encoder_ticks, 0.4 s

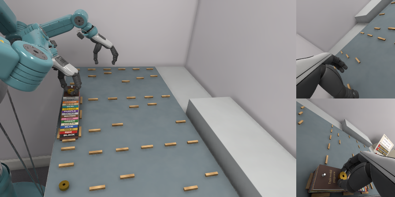R joints 56 -18 -96 82 23 -115 125, 333 118 85, 1 0 -100, 86 -52 1, 17, tips 16 31 124, 23 64 125, 6 62 124. L joints 12 31 2 107 28 -76 8, 483 359 103, 0 -1 -100, -100 0 0, 66, tips 15 -7 124, 21 -87 126, 4 -87 125. Torso joints 364. Base. Camera 413 -629 512, 26 81 -52, 97 -24 10
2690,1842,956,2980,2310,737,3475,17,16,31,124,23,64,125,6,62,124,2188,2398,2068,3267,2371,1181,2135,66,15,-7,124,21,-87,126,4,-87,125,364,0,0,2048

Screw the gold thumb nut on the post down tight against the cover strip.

2666,1941,968,3124,2205,850,3201,22,15,28,124,23,67,125,6,64,125,2188,2397,2067,3266,2371,1183,2135,65,15,-7,124,21,-87,126,4,-87,125,365,0,0,2048
